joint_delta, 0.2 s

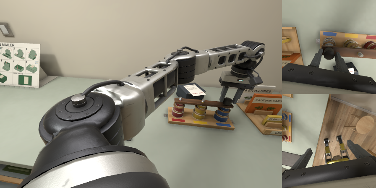R joints 130 6 -91 69 -53 106 -112, 398 14 380, 0 0 -100, 0 -100 0, 110. L joints 90 35 -82 39 -96 95 -124, 594 372 126, 0 0 -100, -78 62 0, 39. Torso joints 357. Base. Head 69 33. Camera 73 83 451, 31 78 -54, 93 -36 0

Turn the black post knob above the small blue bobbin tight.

L498499505499496502779500 B500500500
